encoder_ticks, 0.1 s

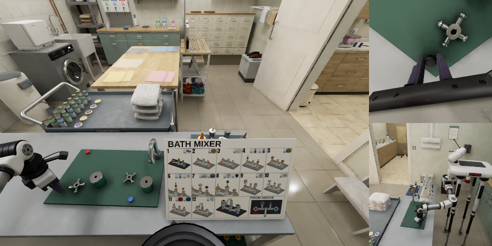R joints -104 87 90 86 93 89 53, 515 505 892, 0 0 -100, -56 -83 0, 26. Torso joints 662. Base. Camera 254 0 1461, 75 0 -66, 0 -100 0
860,3033,3076,3025,3110,3064,2647,26,662,0,0,2048

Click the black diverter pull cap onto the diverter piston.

860,3033,3076,3025,3110,3064,2647,15,662,0,0,2048
